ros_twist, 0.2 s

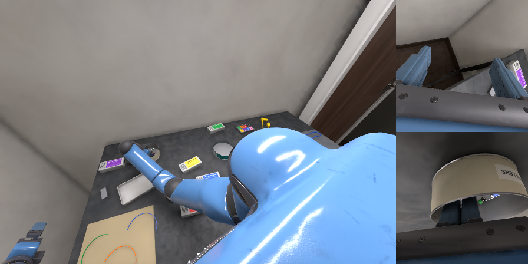R 679 -239 20, 20 -47 -86, 92 38 0, 8. L 548 263 130, 81 8 -58, 40 -79 45, 94. Base. Head -46 41. Camera 88 -61 694, 52 -54 -66, -72 -69 0

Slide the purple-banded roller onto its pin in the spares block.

right_twist: {linear: {x: 0.001, y: 0.001, z: 0.019}, angular: {x: 0.03, y: 0.01, z: 0.00}}
right_gripper: {position: 0.000}
left_twist: {linear: {x: 0.000, y: 0.000, z: 0.000}, angular: {x: 0.00, y: 0.00, z: 0.00}}
left_gripper: {position: 0.094}
cmd_vel: {linear: {x: 0.000, y: 0.000}, angular: {z: 0.00}}
head: {pan: 0.00, tilt: 0.00}
